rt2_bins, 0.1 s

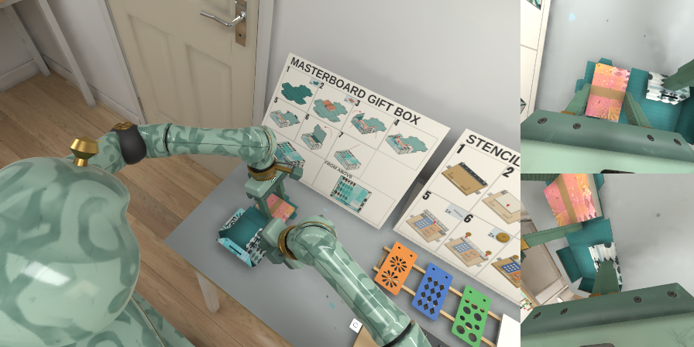R 450 -51 20, 2 50 -87, -1 -87 -50, 0. L 557 -6 18, 0 -35 -94, -100 0 0, 57. Base. Camera 176 -185 748, 49 30 -82, 59 -81 6

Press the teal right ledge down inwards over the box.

0 128 121 135 117 128 128 255 128 128 128 128 128 128 151 128 128 128
